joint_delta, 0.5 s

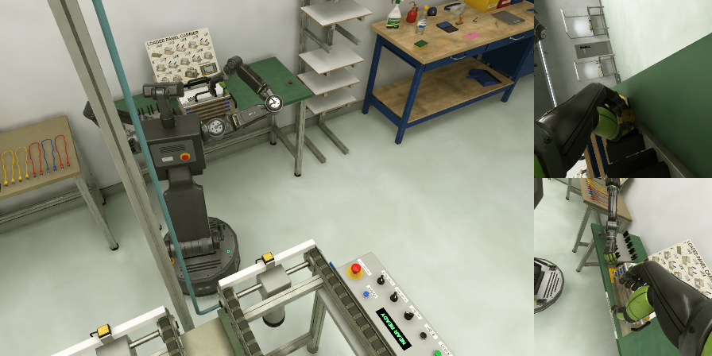R joints 129 79 -92 115 127 -83 -19, 339 -266 1171, 2 0 -100, 43 90 1, 46, tips 15 16 124, 21 78 125, 4 78 125, -13 78 122, -28 80 109. L joints 97 35 -134 103 57 14 -42, 484 20 874, 69 -44 -57, 54 84 0, 19, tips 15 -29 124, 21 -66 126, 4 -60 125, -13 -56 122, -28 -59 109. Torso joints 411. Base. Camera -1515 -179 2442, 67 -13 -73, -20 -98 -1

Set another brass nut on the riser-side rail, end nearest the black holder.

R500500500500500500500501t500500500i500500500m500500500l500500499 L511501496504499500508485t501490498i500509498m500503499r500500500l500500500 B500500500
